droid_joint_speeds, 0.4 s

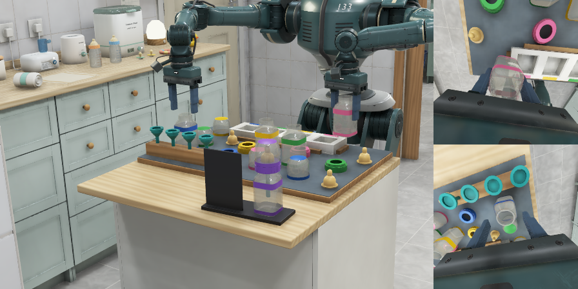R joints 97 31 -102 65 -81 85 -143, 586 -227 951, 0 1 -100, -8 -100 -1, 70. L joints 96 51 -100 122 -90 83 -118, 376 185 929, 0 0 -100, -14 -99 0, 55. Torso joints 377. Base. Camera 2009 924 1401, -77 -56 -30, -58 81 -4

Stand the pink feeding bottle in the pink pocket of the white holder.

[0.00, 0.00, 0.00, 0.00, 0.00, 0.01, 0.00, 0.36, -0.05, -0.44, 0.03, -0.13, 0.00, -0.03, 0.59, 0.54, -0.001, 0.000, 0.000, 0.000]
